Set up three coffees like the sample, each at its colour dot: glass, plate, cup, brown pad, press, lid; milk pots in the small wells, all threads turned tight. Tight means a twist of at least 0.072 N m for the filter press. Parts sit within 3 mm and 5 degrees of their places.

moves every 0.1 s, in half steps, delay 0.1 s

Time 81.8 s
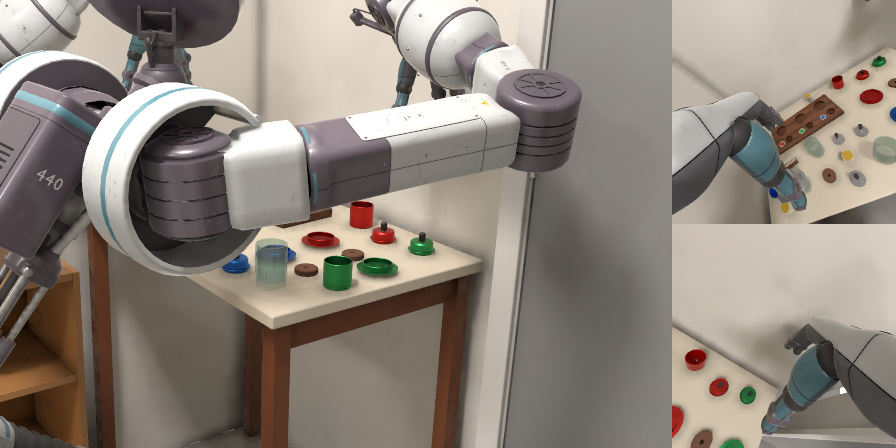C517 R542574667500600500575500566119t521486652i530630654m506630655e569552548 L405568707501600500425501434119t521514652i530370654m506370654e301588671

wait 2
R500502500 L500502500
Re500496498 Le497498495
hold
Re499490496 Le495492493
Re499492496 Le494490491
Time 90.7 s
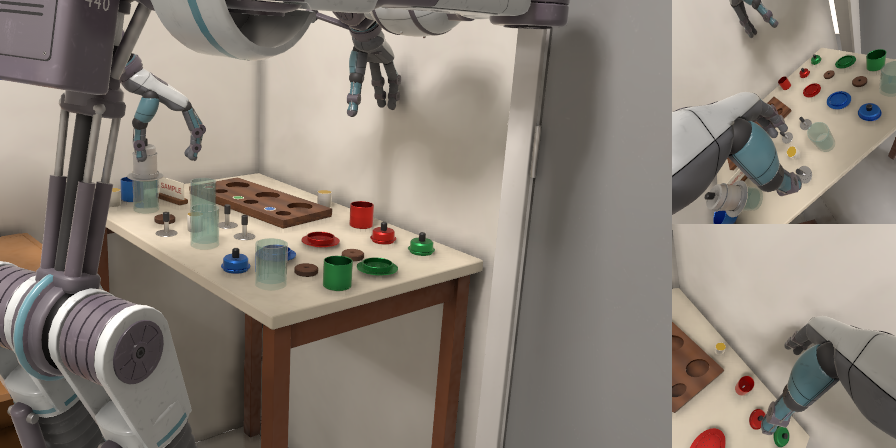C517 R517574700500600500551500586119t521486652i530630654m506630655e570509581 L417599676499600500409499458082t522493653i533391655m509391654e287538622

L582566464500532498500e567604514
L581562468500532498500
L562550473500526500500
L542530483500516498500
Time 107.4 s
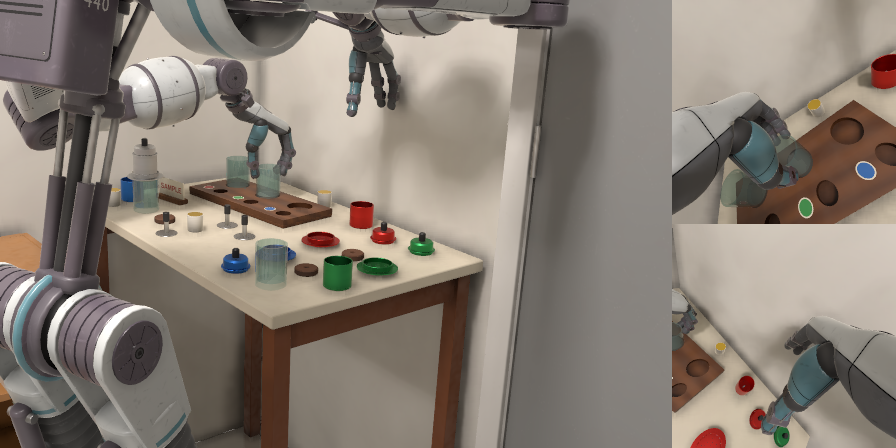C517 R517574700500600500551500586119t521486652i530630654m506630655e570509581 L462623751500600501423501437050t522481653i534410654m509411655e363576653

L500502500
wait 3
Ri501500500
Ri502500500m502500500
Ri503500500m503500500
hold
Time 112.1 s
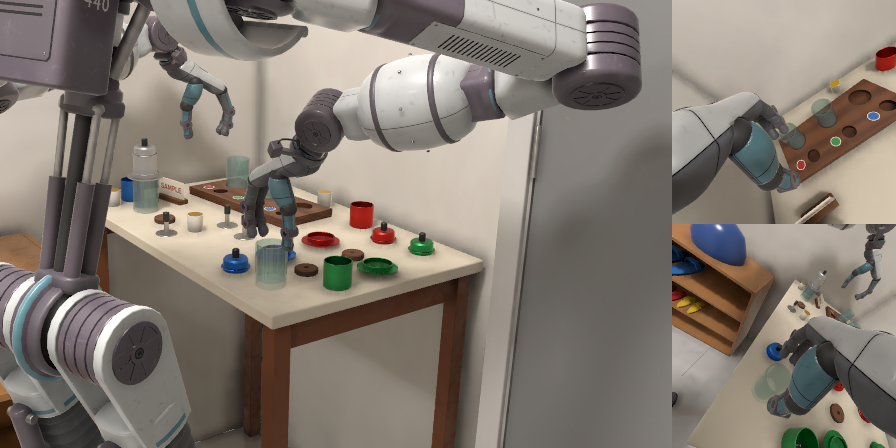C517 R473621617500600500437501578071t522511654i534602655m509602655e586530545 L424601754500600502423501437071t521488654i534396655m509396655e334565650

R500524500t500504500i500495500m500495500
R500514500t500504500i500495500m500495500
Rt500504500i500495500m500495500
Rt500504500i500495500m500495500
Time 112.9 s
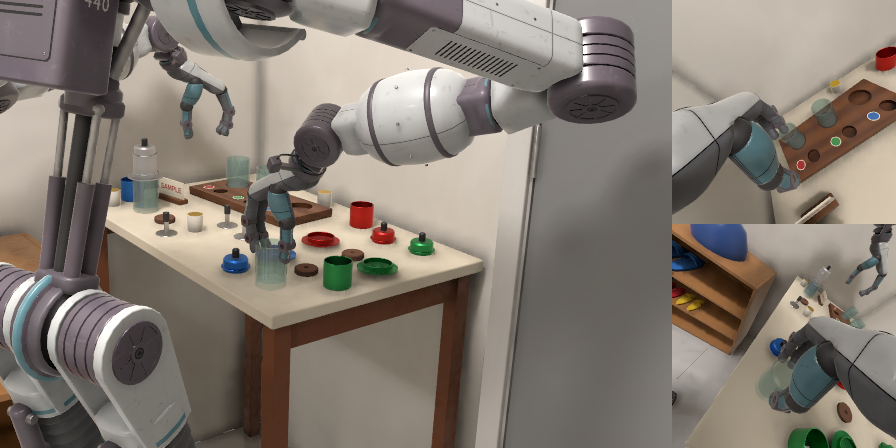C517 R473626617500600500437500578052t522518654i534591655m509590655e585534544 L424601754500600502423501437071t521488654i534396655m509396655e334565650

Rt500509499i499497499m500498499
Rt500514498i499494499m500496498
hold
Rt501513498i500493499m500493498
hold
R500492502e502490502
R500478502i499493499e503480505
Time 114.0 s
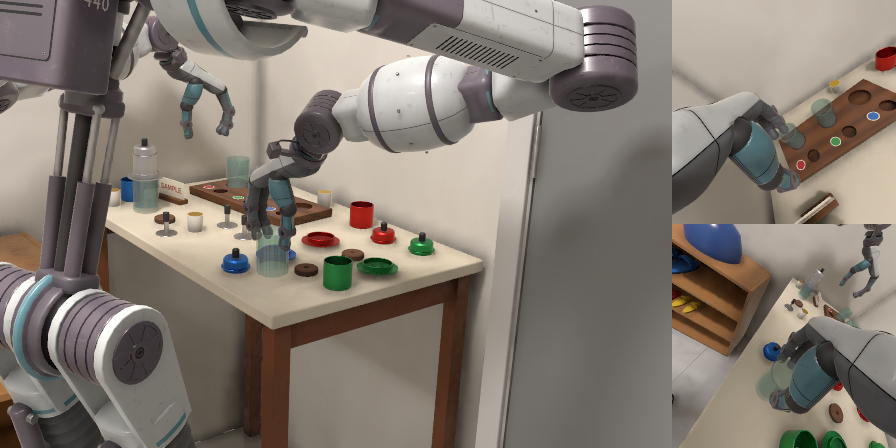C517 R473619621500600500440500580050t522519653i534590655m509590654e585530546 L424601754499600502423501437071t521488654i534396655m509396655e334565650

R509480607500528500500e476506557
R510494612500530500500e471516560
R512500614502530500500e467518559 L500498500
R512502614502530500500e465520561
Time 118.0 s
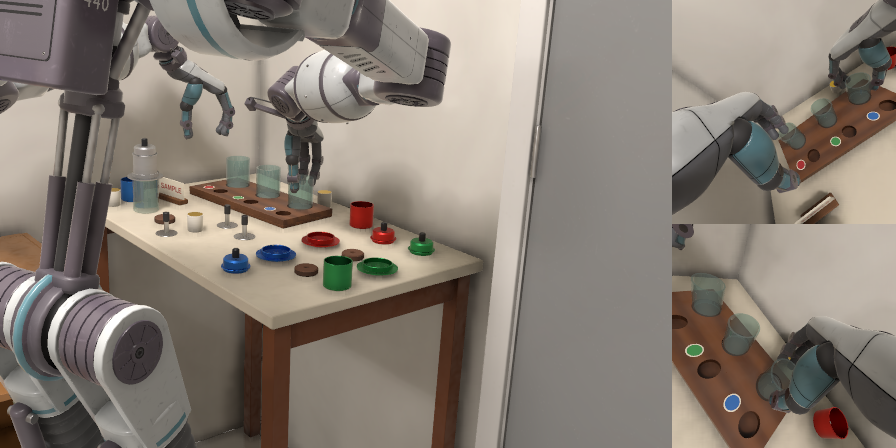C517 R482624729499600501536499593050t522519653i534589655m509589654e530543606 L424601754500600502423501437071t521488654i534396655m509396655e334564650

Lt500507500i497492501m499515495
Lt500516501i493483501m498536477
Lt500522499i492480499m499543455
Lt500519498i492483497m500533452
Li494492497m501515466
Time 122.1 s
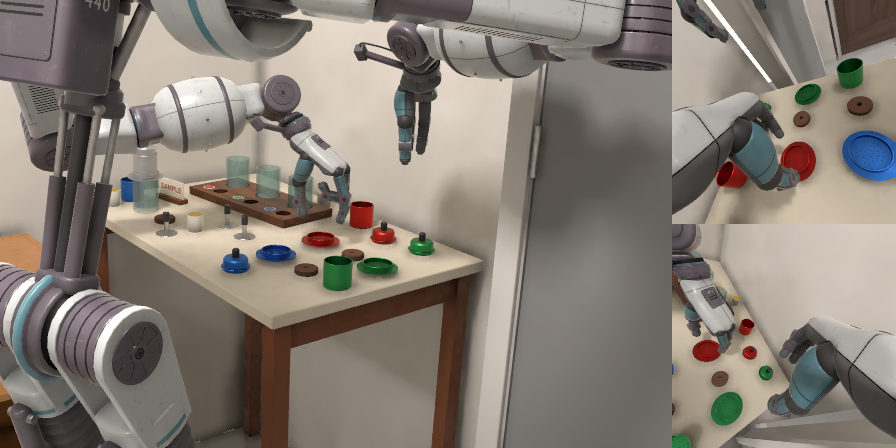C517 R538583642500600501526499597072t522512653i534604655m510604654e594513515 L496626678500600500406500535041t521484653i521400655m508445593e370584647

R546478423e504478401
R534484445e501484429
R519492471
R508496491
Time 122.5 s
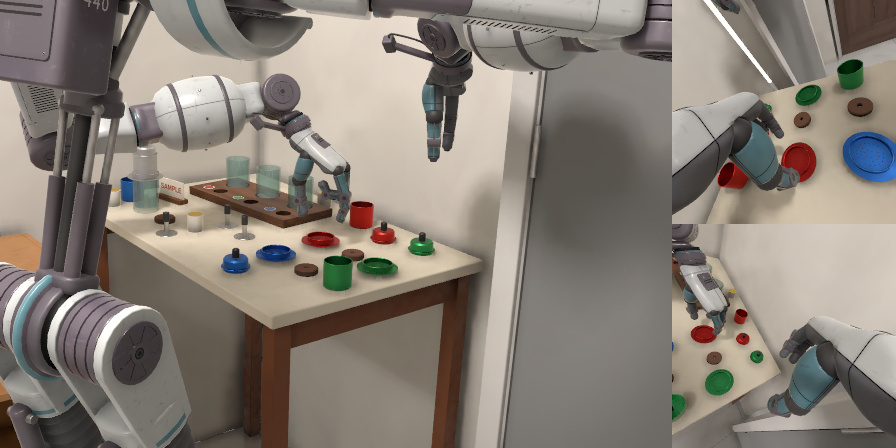C517 R547579628500600501524499597072t522512653i534604655m510604654e595510500 L495627678500600500406500535041t521484653i521400655m508445593e370585647

hold
hold
hold
hold
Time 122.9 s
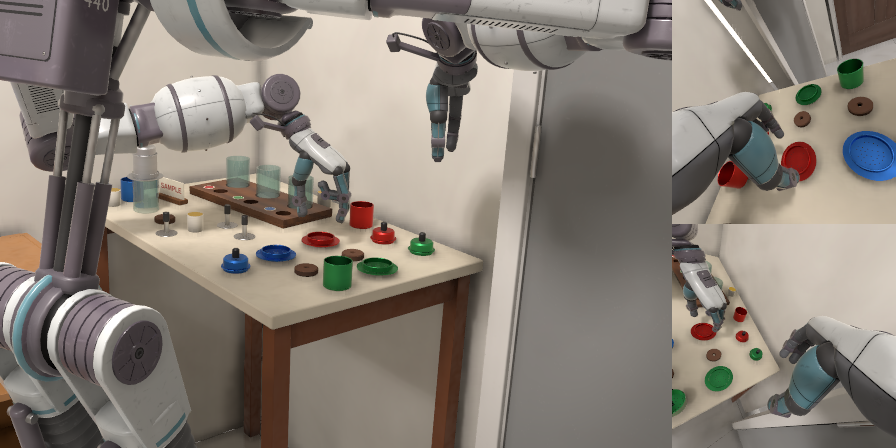C517 R547579628500600500524500597072t522512653i534604655m510604654e595510499 L495626678500600500406500535041t521484653i521400655m508445593e370585647

hold
L502514500
L502528498
L503538496500502500500
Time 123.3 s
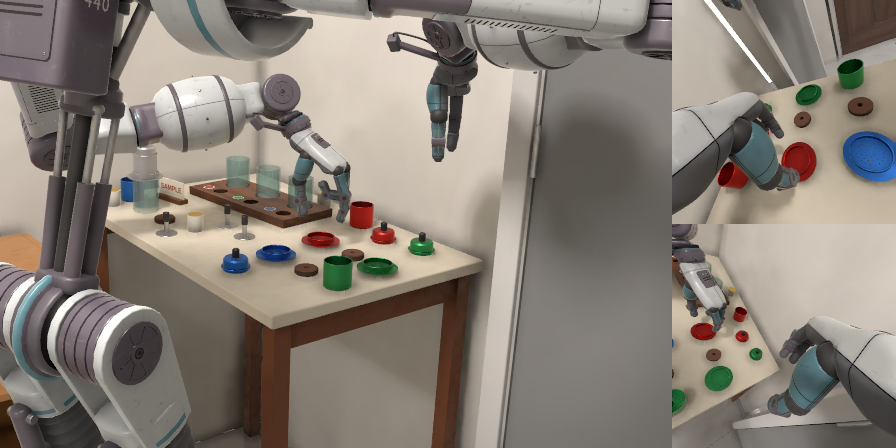C517 R547579627500600500524500597072t522512653i534604655m510604654e595510499 L496627678500600500406500535041t521484653i521400655m508445593e371585647

L502538498
L502536500
L500534500
L500524500
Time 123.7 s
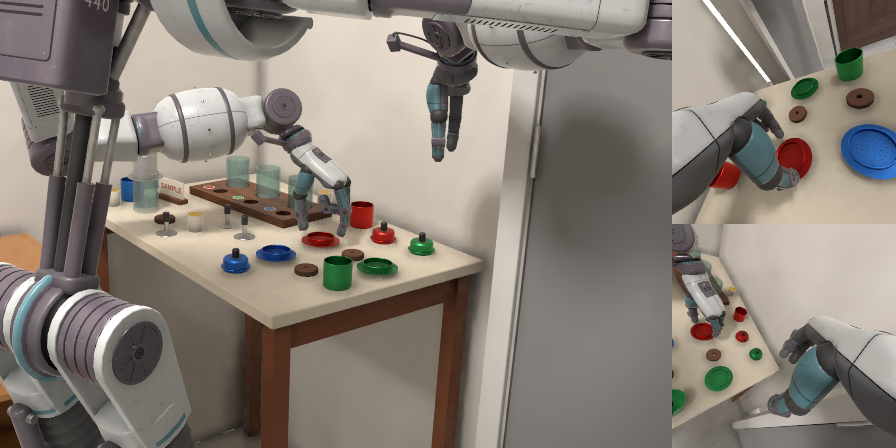C517 R547579627500600500524500597072t522512653i534604655m510604654e595510500 L496635678500600499407500536041t521484653i521400655m508445593e372588644

L500516500
hold
hold
hold
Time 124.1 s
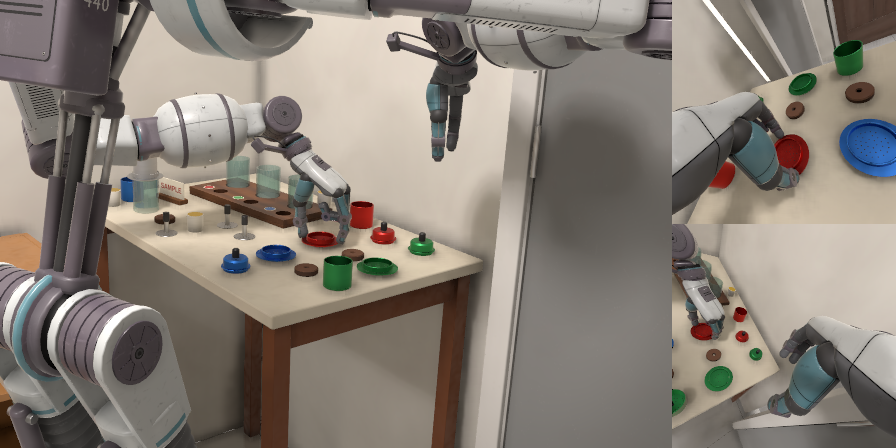C517 R547579627500600500524500597072t522512653i534604655m510604654e595510499 L496638678500600500407500536041t522484653i521400655m508445593e372588644

hold
Lt500497500
Lt500495500
hold
L500502498
Lt500498500i500503500
Lt500495500i501507500m500500497
Lm500501496
Lt501493499i501507499
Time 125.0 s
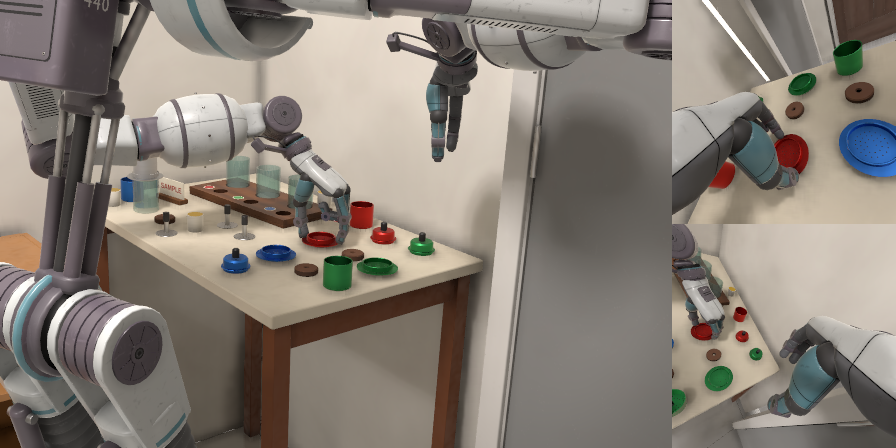C517 R547579627500600500524500597072t522512653i534604655m510604654e595510500 L496638678500600500407500536038t521482653i521402655m508445591e372588644

Lt501491499i501507499m500500496
L500504500t501490499i501508499m500500496
Li501509499m500500496
Lt500489499i501510499m500500496
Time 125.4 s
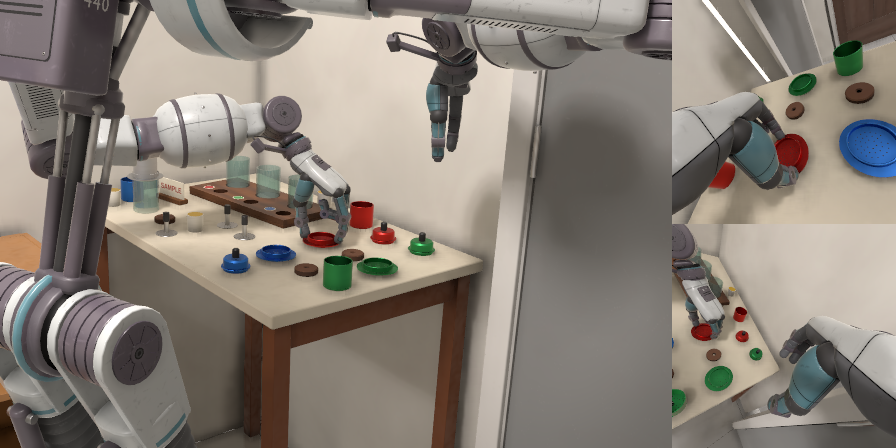C517 R547579627500600500524500597072t522512653i534604655m510604654e595510500 L496638678500600500407500536034t522480653i522405654m508446586e372588644

hold
Lt500488499i501512499m500500496
hold
L500502500m500499497
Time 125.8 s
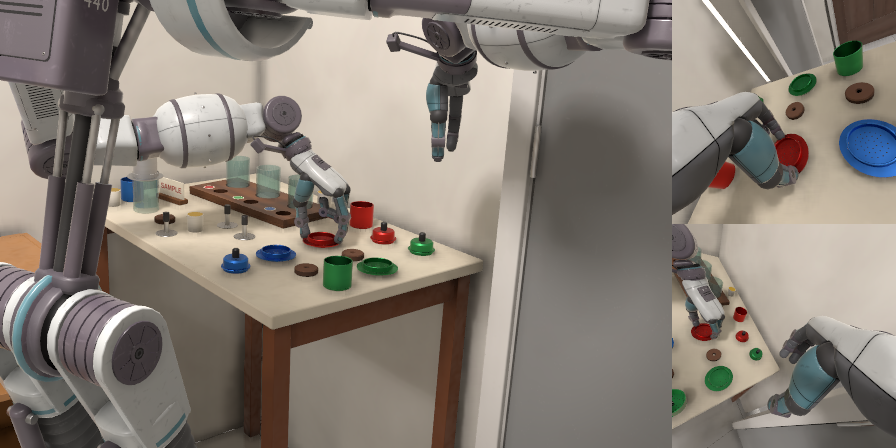C517 R547579627500600500524500597072t522512653i534604655m510604654e595510500 L496638678500600500407500536034t522479653i522405654m508446582e372588644

L500490500
L500472500
L500438502t500488498m500499498
L497412508500498500500
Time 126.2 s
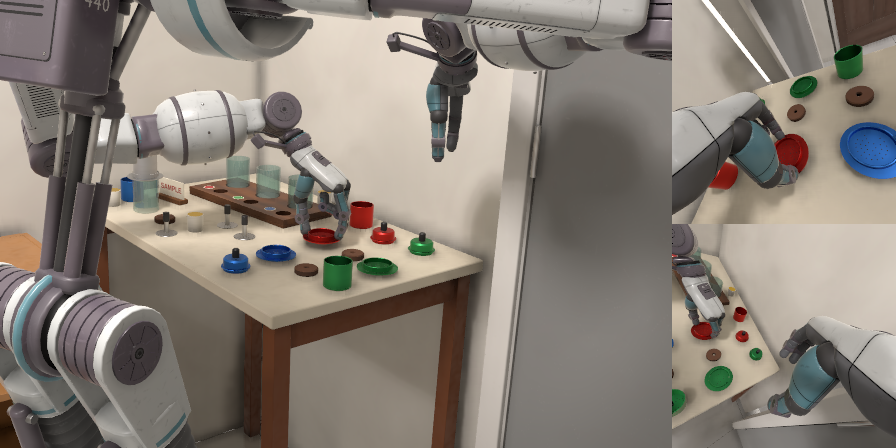C517 R547579628500600500524500597072t522512653i534604655m510604654e595510499 L496632678500600500407500536034t522479653i521405655m508445580e371587645

L488400520500492500500
L479406535500484500500
R500500500 L467424557500478500500
L456446577498476500500
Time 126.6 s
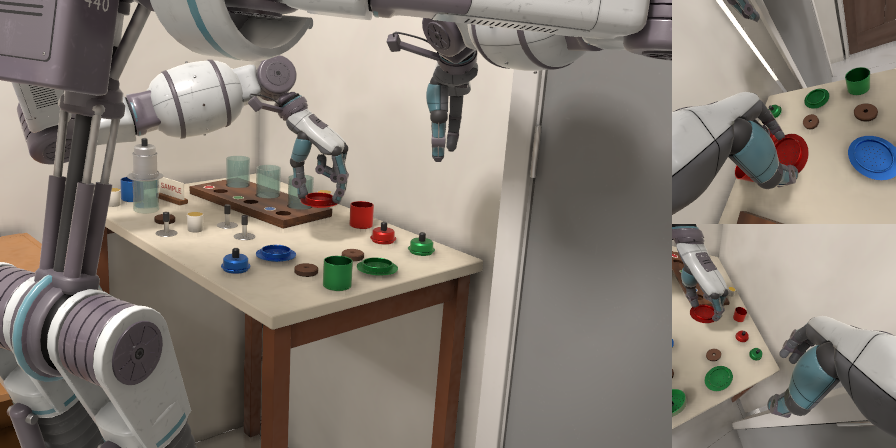C517 R547579627500600500524500597072t522512653i534604655m510604654e595510499 L493615683500600500404500529034t522479653i521405655m508444578e369582649

L449474588498476502500
L446488594500476500500
L446498596500476500500
L444500596502476500500
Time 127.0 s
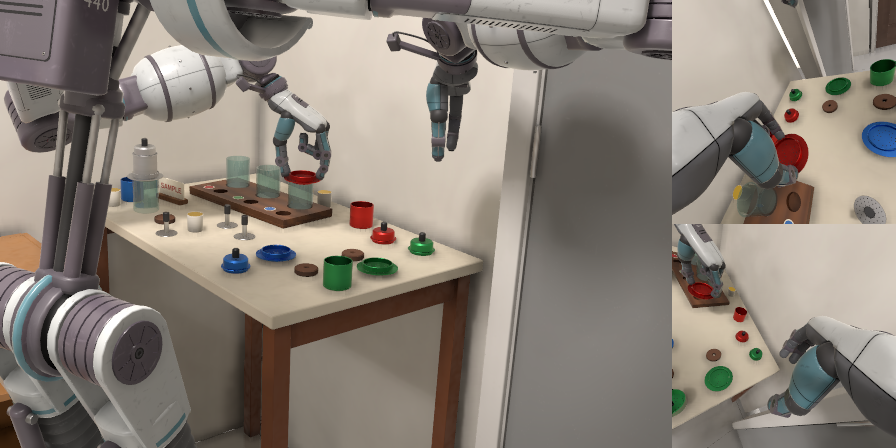C517 R547579627500600500524500597072t522512653i534604655m510604654e595510499 L483609700500600500401500512034t522479653i521405655m508444578e363577652

L446502596502474500500
L446502596502474500500
L444502596500476500500
L446500596502476500500
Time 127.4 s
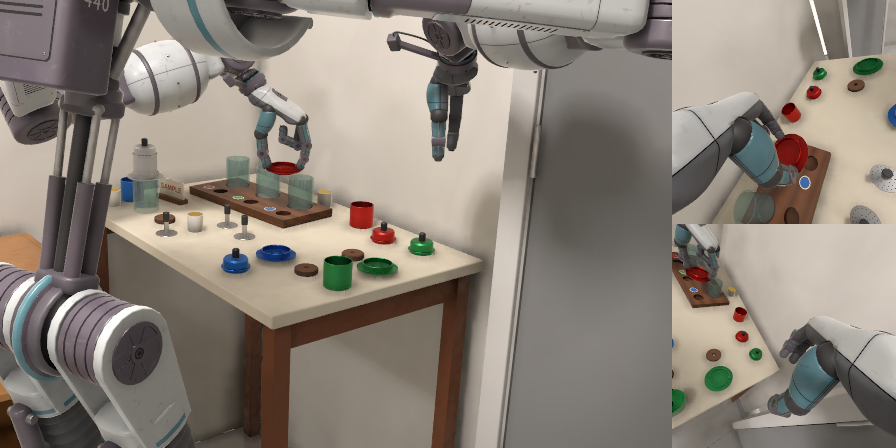C517 R547579627500600500524500597072t522512653i534604655m510604654e595510499 L471610720500600499400500495034t522479653i521405655m508444578e358574654

L446502596502476500500
L446500596502474500500
L444500598502474502500
L444500598502474502500
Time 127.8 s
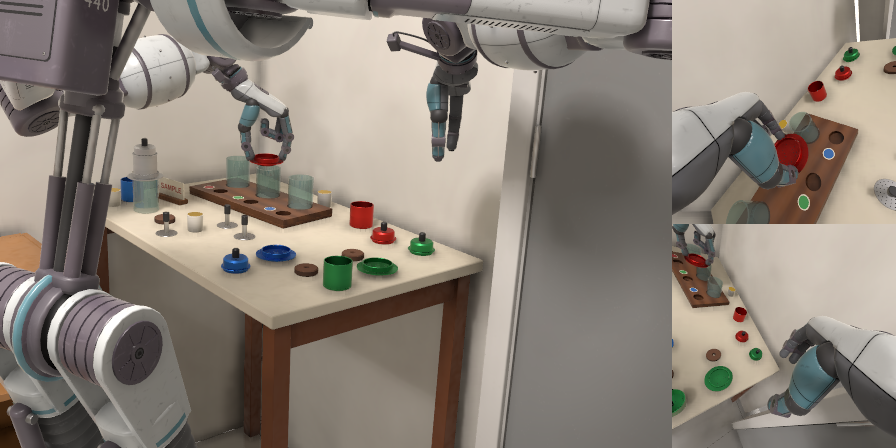C517 R547579627500600500524500597072t522512653i534604655m510604654e595510499 L460610739501600499403500478034t522479653i521405655m508444578e357571656

L444502596502476500500
L446502594502476500500
L447502592502476500500
L452498587502478500500
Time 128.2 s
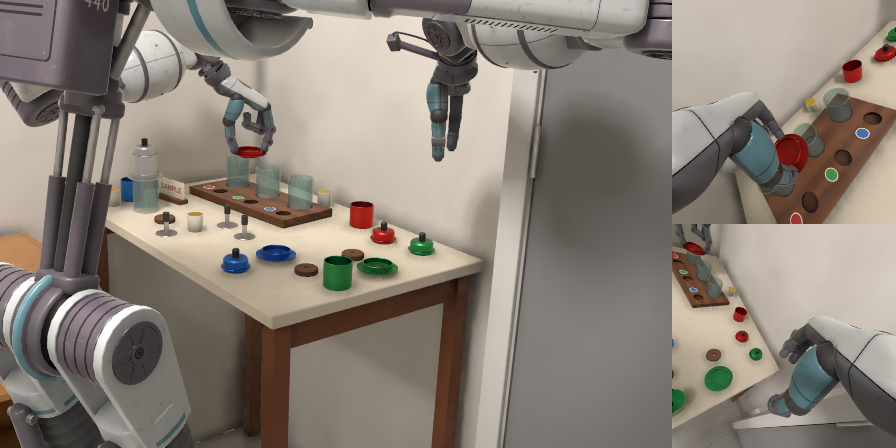C517 R547579627500600500524500597072t522512653i534604655m510604654e595510499 L449610758500600499408500462034t522479653i521405655m508444578e359567659

L464500567502482500500
L478500545502488502500
L488502520t499489498i502513498
hold
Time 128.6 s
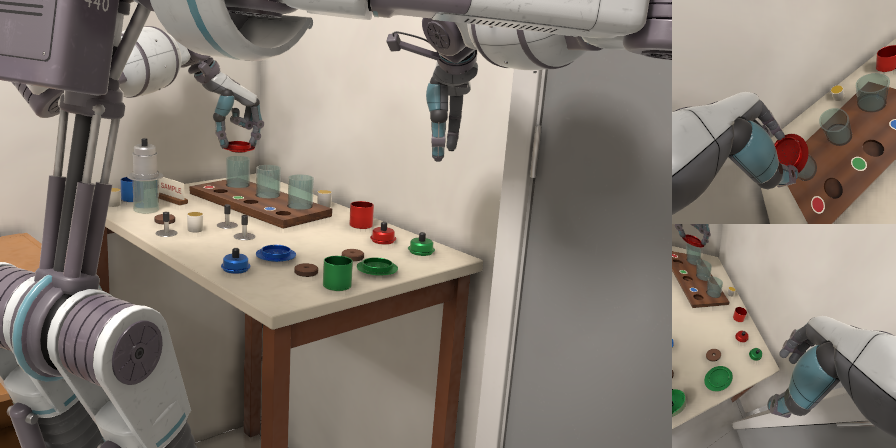C517 R547579627500600500524500597072t522512653i534604655m510604654e595510499 L442610770500600499413500452034t521479653i521405655m508444578e363562663

L500500498502500500500
hold
hold
L502508500500500498500
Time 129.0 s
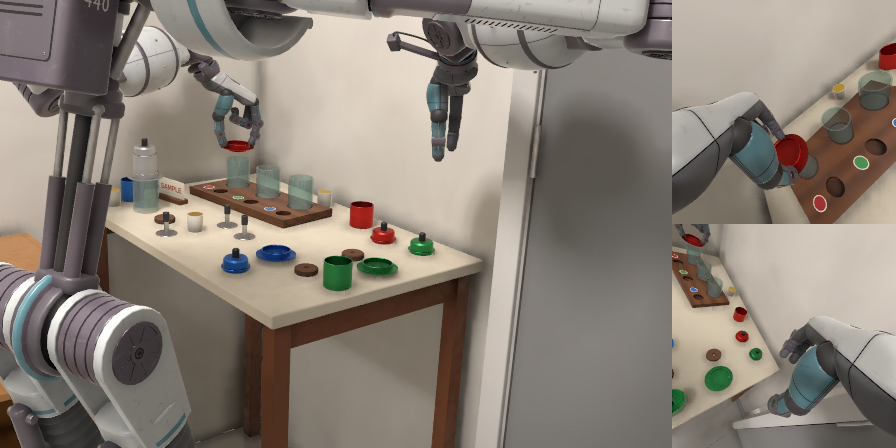C517 R547579627500600500524500597072t522512653i534604655m510604654e595510499 L441610770500600500413500452034t520479653i522405655m508444578e362562663

L502518500501500496500
L500524498501500496500
L500520500501500496500
L500516500
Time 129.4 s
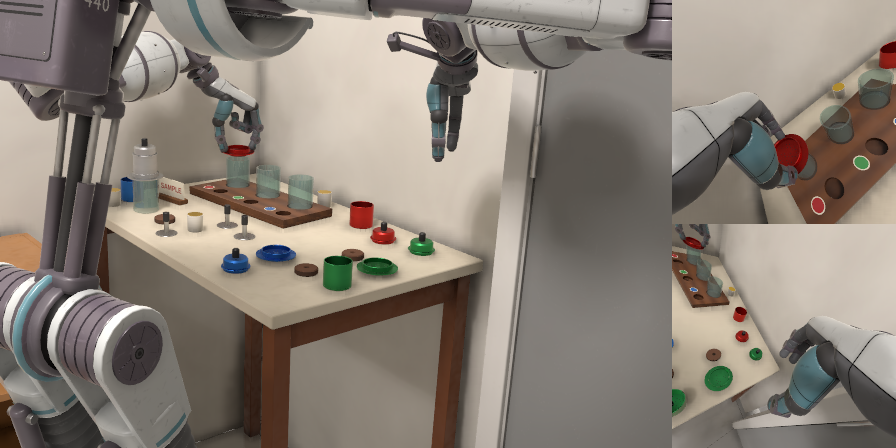C517 R547579627500600500524500597072t522512653i534604655m510604654e595510499 L442614770503600500413502452034t520479653i522405655m508444578e362564662

L500516500
L500516500
L500514500
L500508500
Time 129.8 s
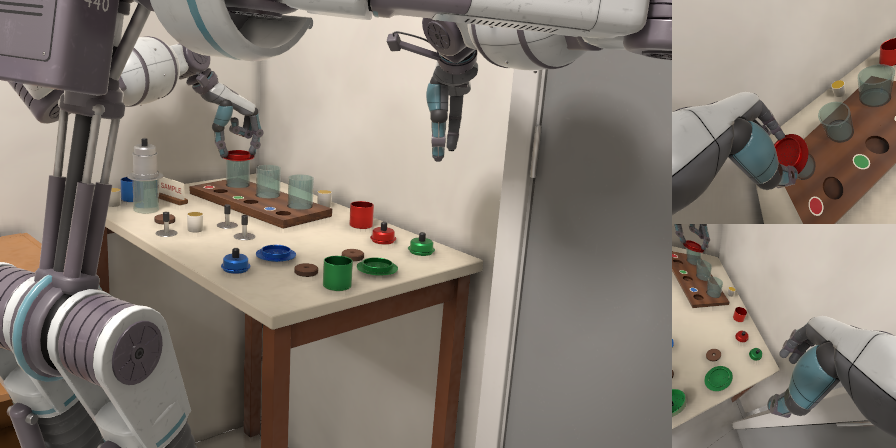C517 R547579627500600500524500597072t522512653i534604655m510604654e595510499 L442617770503600500413502451034t520479653i522405655m508444578e363565661

hold
L500502500
hold
L500502500
Lt501494500i501506500
L500502500500498500500t501500500i500499500
Lt500501500
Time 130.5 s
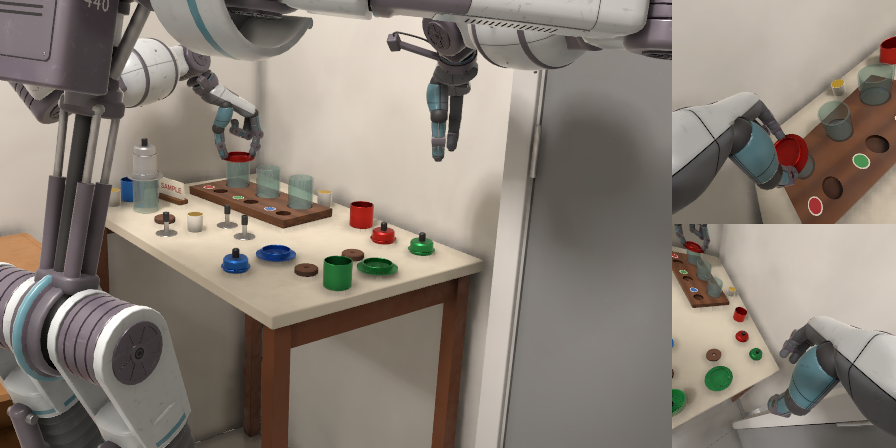C517 R547579627500600500524500597072t522512653i534604655m510604654e595510499 L442617770503600500413502451035t520479653i522405655m508444578e363565661

L500502500t500501500i500499500
L500500500t500501500i500499500
Lt500502500i500499500
L500490500t500504500i500496500e493492503
L500476498t500505500i500497500
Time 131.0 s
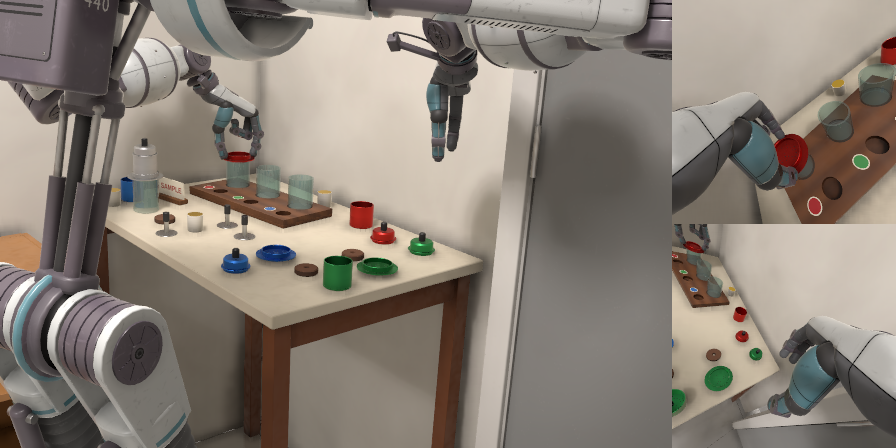C517 R547579627500600500524500597072t522512653i534604655m510604654e595510499 L442617770503600500413502451037t521481653i522403655m508444578e363565661

R500500500 L509456483i500498500m500500502
L526448458498506500500t501501500m500501507
L543452431500510500500m500502509
L554472412500514500500m500502509
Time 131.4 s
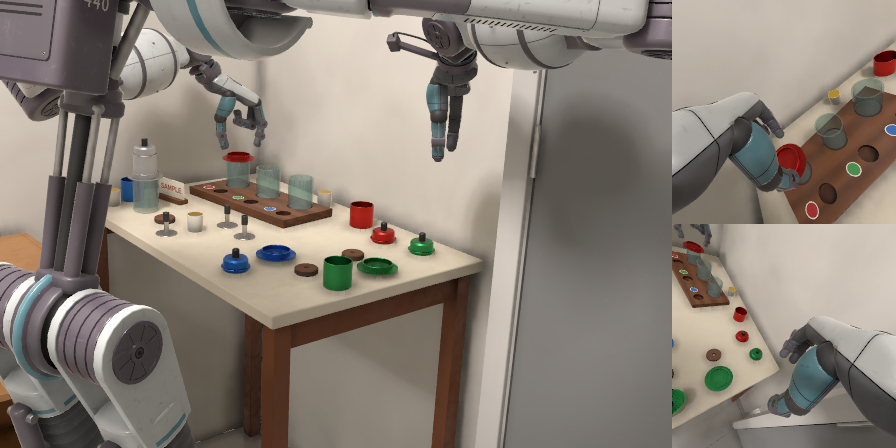C517 R547579627500600500524500597072t522512653i534604655m510604654e595510499 L445608765503600500412502453042t521485653i522400655m508445583e360564661

L561498399500516500500m500500507
L563510398498516500500m500499505
L565514398498516500500m500499503
L565516400498516500500m500500502
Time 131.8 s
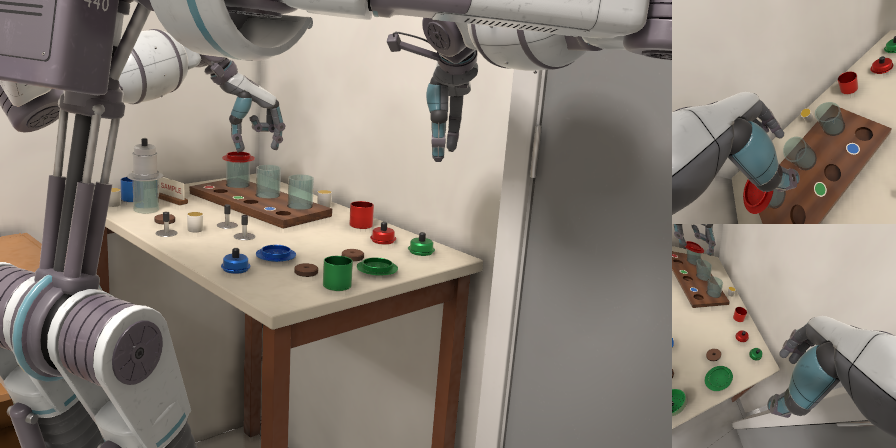C517 R547579627500600500524500597072t522512653i534604655m510604654e595510499 L457607746502600500408502462042t521485653i522400655m508446591e355569657

L565516398498518500500
L563514398498516500500
L563514398498516500500
L561516399498516500500
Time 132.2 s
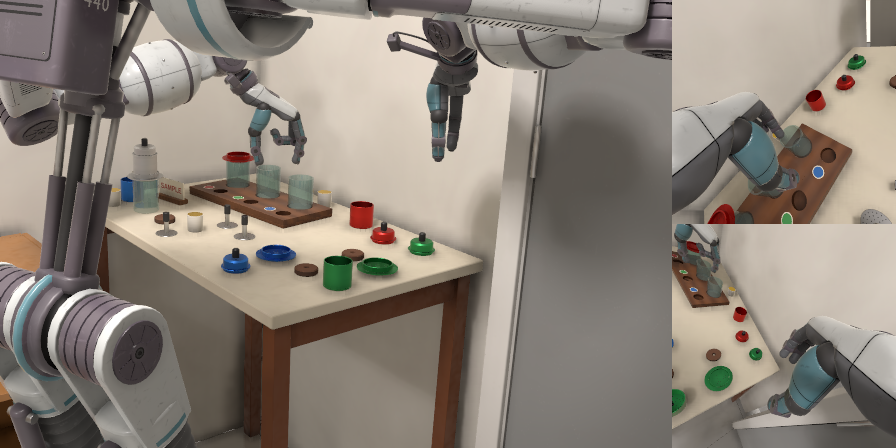C517 R547579627500600500524500597072t522512653i534604655m510604654e595510499 L472611723502600500404502474041t521485653i522400655m508446593e356576652

L563516400500516500500
L563514400500516500500e518518489
L563516398500516502500
L561514399498516500500
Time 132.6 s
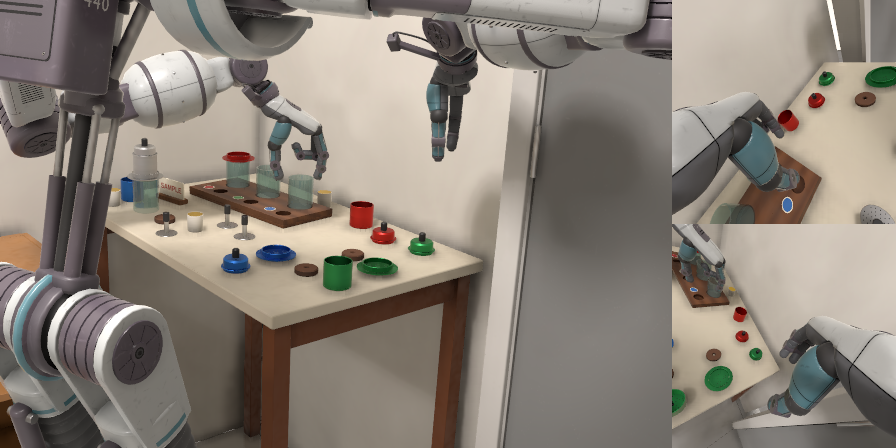C517 R547579627500600500524500597072t522512653i534604655m510604654e595510499 L485614703501600500401501485041t521485653i522400655m508446593e360580649

L563516398498516500500
L561514401500516500500
L565512400500516500500
L563514402500516500500
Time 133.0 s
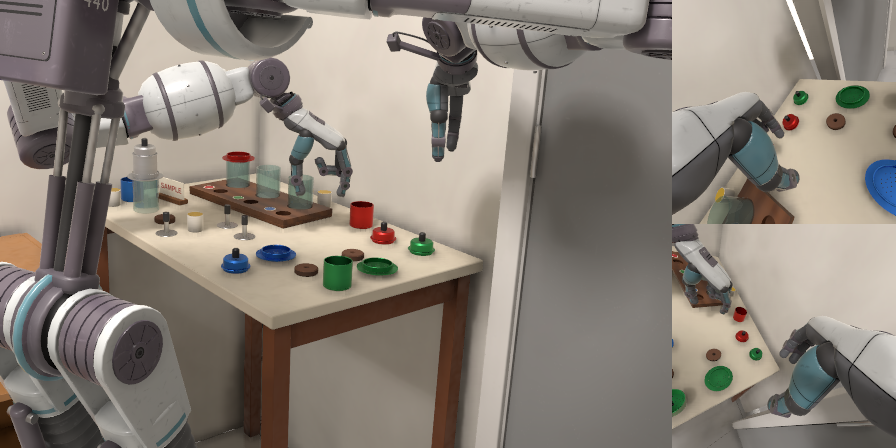C517 R547579627500600500524500597072t522512653i534604655m510604654e595510499 L498617682501600500400501496041t521485653i522400655m508446593e367585646

L563516398498516500500
L561514399500516500500
L561514399500516500500
L563514400500516500500
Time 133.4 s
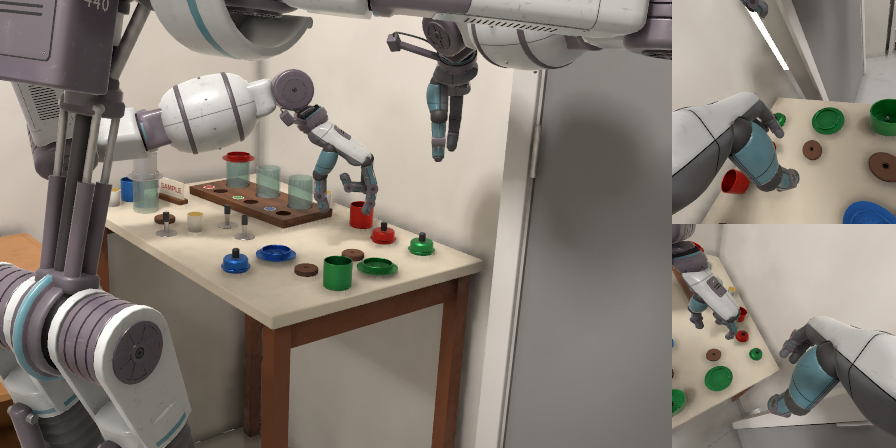C517 R547579627500600500524500597072t522512653i534604655m510604654e595510499 L509619665501600500400501506041t521485653i522400655m508446593e374589643

L563516400498516500500
L560516405500516500500
L546522425500512500500
L529526454500508500500
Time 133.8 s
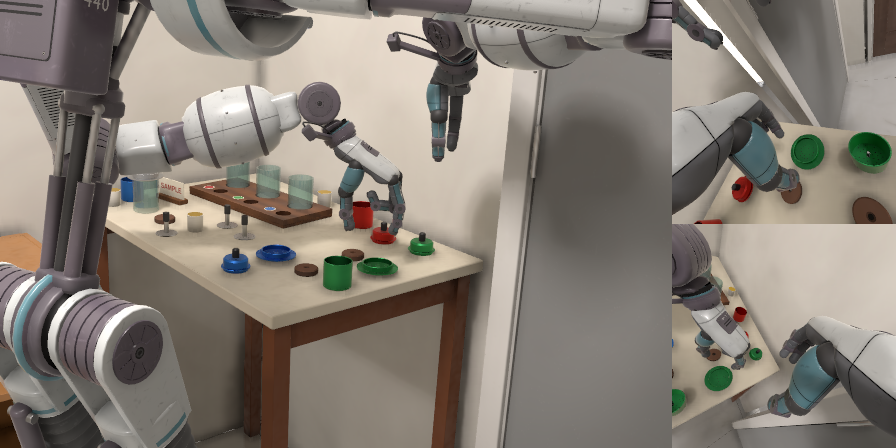C517 R547579627500600500524500597072t522512653i534604655m510604654e595510499 L521623645500600500401500517041t521485653i522400655m508446593e385593639

L512524480
L503514494
hold
hold
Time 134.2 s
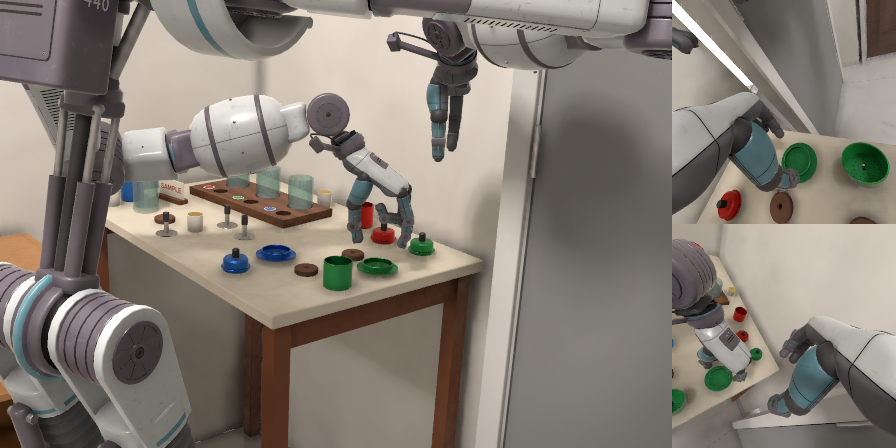C517 R547579627500600500524500597072t522512653i534604655m510604654e595510499 L524627641500600500402500519041t521485653i522400655m508446593e389595637

hold
L500514500
L500526500
L500538498
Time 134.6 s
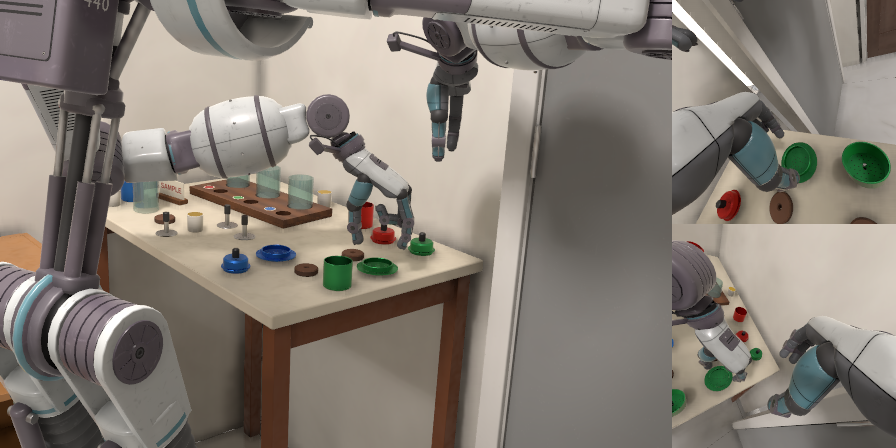C517 R547579627500600500524500597072t522512653i534604655m510604654e595510499 L524628641500600500402500519041t521485653i522400655m508446593e389595637

L502538500
L502538500
L500532500
L500524500
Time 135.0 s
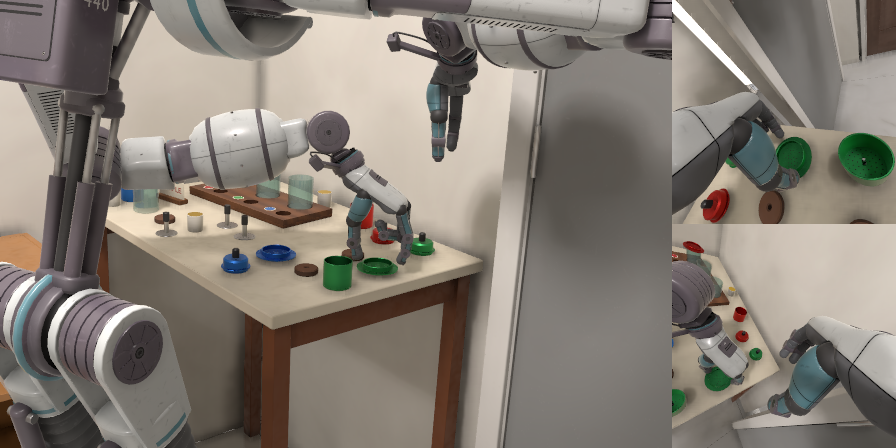C517 R547579627500600500524500597072t522512653i534604655m510604654e595510499 L524636641500600500402500519041t521485653i522400655m508446593e388597634

L500516500
L500508500
Li499500500
Lt500499501
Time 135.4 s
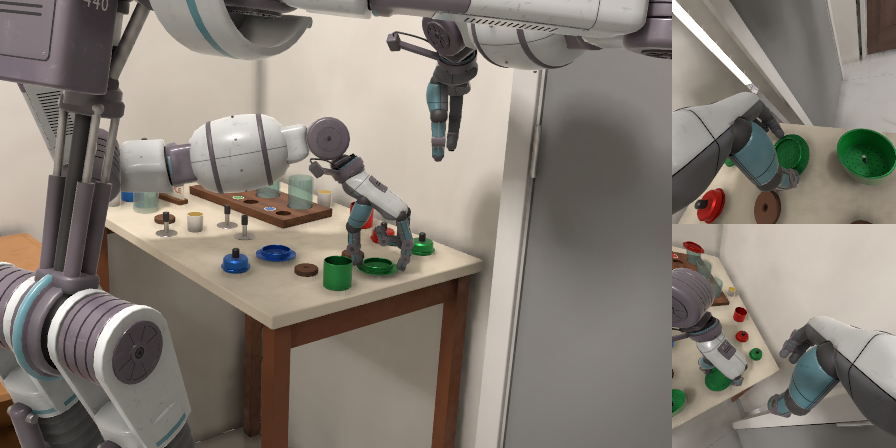C517 R547579627500600500524500597072t522512653i534604655m510604654e595510499 L524638641500600500402500519041t521485653i522400655m508446593e388597634

hold
hold
L498504500t500498500i500502500
Lt500494500i501507500m500500498
L498502500m500500496
